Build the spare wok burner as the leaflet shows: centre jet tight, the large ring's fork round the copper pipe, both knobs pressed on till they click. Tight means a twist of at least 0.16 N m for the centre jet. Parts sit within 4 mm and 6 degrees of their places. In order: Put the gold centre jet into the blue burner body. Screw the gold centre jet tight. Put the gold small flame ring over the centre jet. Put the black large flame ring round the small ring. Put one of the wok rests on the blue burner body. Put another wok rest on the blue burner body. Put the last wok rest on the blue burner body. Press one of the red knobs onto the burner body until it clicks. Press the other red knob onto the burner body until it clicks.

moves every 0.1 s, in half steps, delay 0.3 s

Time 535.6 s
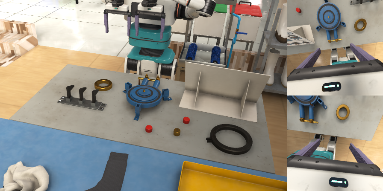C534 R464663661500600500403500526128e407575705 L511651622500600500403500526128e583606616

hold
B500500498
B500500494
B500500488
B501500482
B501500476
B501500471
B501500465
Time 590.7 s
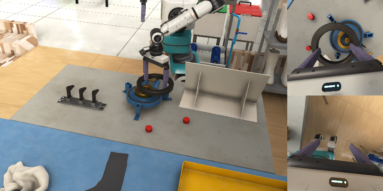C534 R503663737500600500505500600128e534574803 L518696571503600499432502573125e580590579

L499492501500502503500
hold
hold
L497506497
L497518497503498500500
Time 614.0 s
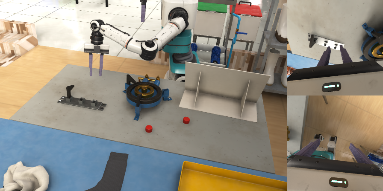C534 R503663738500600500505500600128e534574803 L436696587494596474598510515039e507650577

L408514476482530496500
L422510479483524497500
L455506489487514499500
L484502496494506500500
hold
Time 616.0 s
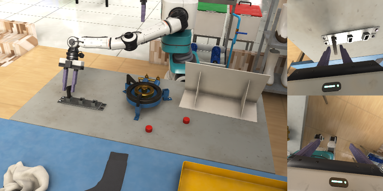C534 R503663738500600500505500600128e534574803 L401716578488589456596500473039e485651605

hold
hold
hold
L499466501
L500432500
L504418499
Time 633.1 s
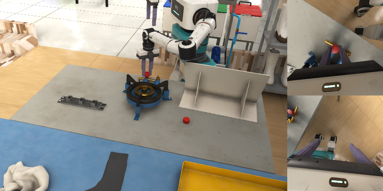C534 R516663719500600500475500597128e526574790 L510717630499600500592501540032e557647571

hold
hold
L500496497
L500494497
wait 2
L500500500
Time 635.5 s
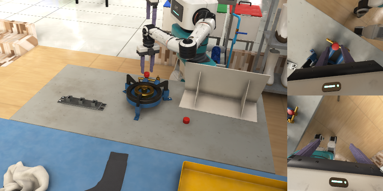C534 R516663719500600500475500597128e526574790 L510709629499600500591501542047e558643569

L521466383501458499500
L523470385499458499500
L529478388499460499500
L536490392499460499500
L545502398497458500500
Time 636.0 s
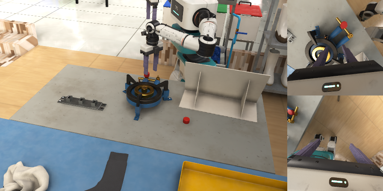C534 R516663719500600500475500597128e526574790 L516695598499600501569500572059e584636561

L553512404497458500500
L560524411499458499500
L567536418500458500500
L575548422500458500500
L582556426499458499500e571490517
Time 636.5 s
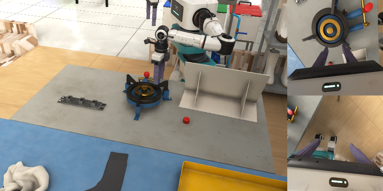C534 R516663719500600500475500597128e526574790 L528695569500600500535500594059e605633561

L583558427499460499500
L583560427499460501500
L584562429499458501500
L579556435499460499500
L548532460499476499500
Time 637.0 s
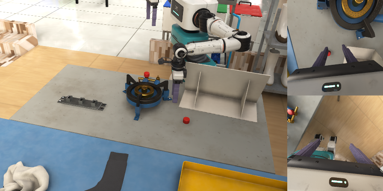C534 R516663719500600500475500597128e526574790 L550710548500600500496500600059e623629566

L515510487
hold
hold
hold
hold
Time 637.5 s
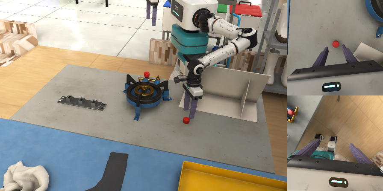C534 R516663719500600500475500597128e526574790 L563719537500600500473500596059e627627568

L499500501
L497500503
hold
hold
hold
L496528501
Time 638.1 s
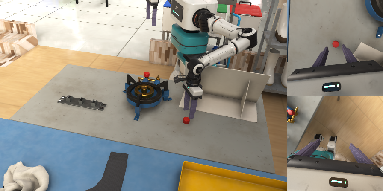C534 R516663719500600500475500597128e526574790 L563719537500600500473501596059e627628568

L492556503501500501500
L493560501
L497548500
L500526500
L500508500
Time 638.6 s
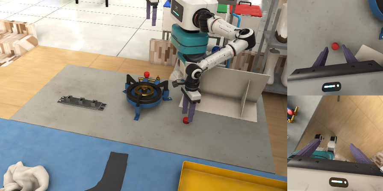C534 R516663719500600500475500597128e526574790 L562729538500600500473500596059e623629566

hold
L500500500500502500460
L500500500500502500460
L500500500500500500460
L500500500500500500460
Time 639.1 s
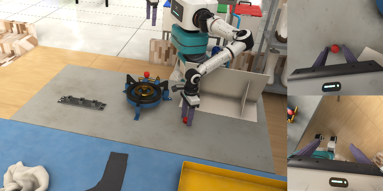C534 R516663719500600500475500597128e526574790 L562732537500600500473500596059e622629566

L500500500500500500467
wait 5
L499462501
L494426506500504500500e524496510
L482416524500514500500e521498510
L463422545501526499500e504504501
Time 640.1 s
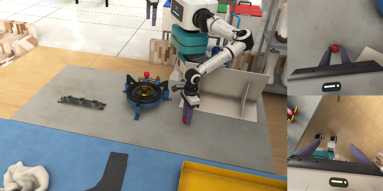C534 R516663719500600500475500597128e526574790 L562732537500600500474500596033e622629566

L449426562501538499500
L440426572500546500500
L438426580501548499500
L438428580501546499500
L442438581501546499500
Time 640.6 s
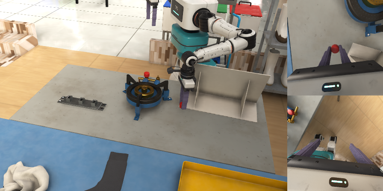C534 R516663719500600500475500597128e526574790 L552709549499600500497500600033e624629567

L450450585501548501500
L458466588501548501500
L468480589501548499500
L476496595501548499500
L485510598501546501500
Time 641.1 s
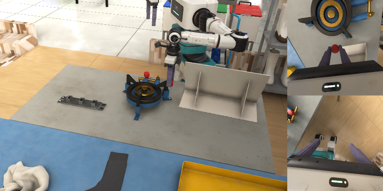C534 R516663719500600500475500597128e526574790 L538693569500600500537500593033e613631563

L495528602501546501500
L503542605503548500500
L510552606501548499500e439514499
L513556609503546500500
L513556609501546501500
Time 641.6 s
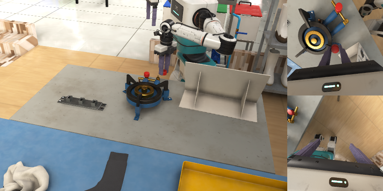C534 R516663719500600500475500597128e526574790 L533693596500600500575501567033e598634560

L515554602501544501500
L509534562503528500500
L503510520
hold
hold
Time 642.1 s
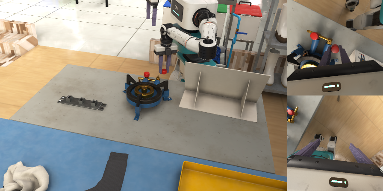C534 R516663719500600500475500597128e526574790 L536708625500600500596500527033e577642562

hold
hold
L484504496
L469508492
L463510492
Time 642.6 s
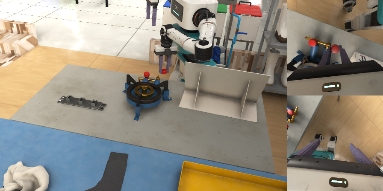C534 R516663719500600500475500597128e526574790 L536710628500600501597500523033e576643563

L467510493499500501500
L477512494
L487512496
L494514500
L499514501
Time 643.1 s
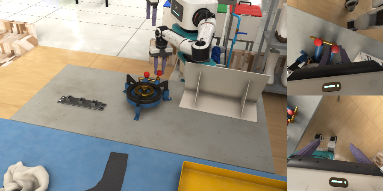C534 R516663719500600500475500597128e526574790 L529712626500600500597500523033e572644564

L500508500
hold
hold
L499500499
L499504499
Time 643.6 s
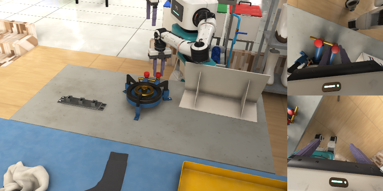C534 R516663719500600500475500597128e526574790 L528715626500600500597500523033e571645564

L499510499
L499512499
L499512499
L499512499
L499514499
L499520499
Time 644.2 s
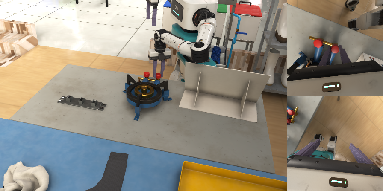C534 R516663719500600500475500597128e526574790 L528717626500600500597500523033e572646564

L499524499
L499500499
hold
hold
hold
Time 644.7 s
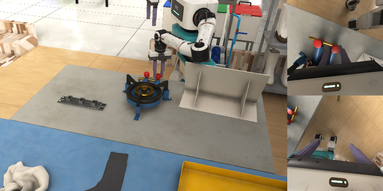C534 R517663719500600500475500597128e526574790 L528717626500600500597500523033e572646564

hold
hold
L496496499
L496494499
hold
hold
L500500500
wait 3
L500500500500500500515
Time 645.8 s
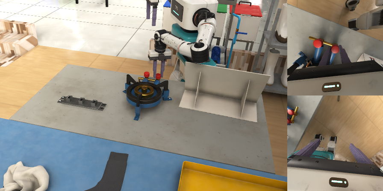C534 R516663719500600500475500597128e526574790 L528717626500600500597500523033e572646564

hold
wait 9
L501500499
hold
hold
L500466500
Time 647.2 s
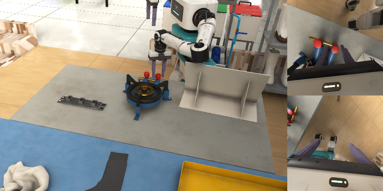C534 R516663719500600500475500597128e526574790 L528717626500600500597500523048e572646564

L497430500
L499412501
L503406503499500499540
L504400504499500499540
L503404506499500499540
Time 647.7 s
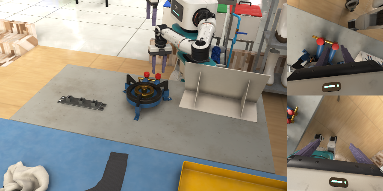C534 R516663719500600500475500597128e526574790 L528704626499600501597500523048e571642564

L503442503500500497540
L501482501501500499540
L500498500500500500530
hold
hold
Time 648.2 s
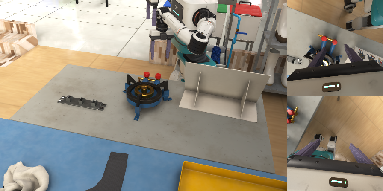C534 R516663719500600500475500597128e526574790 L528686627500600500597500523088e568635564

hold
hold
hold
hold
hold
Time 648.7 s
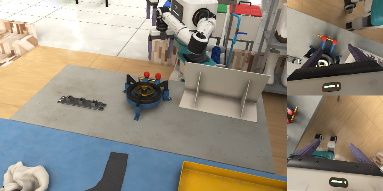C534 R516663719500600500475500597128e526574790 L528685627500600500597500523109e567635565

hold
hold
hold
hold
hold
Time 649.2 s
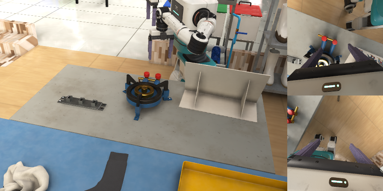C534 R516663719500600500475500597128e526574790 L528685627500600500597500523109e567635565

done
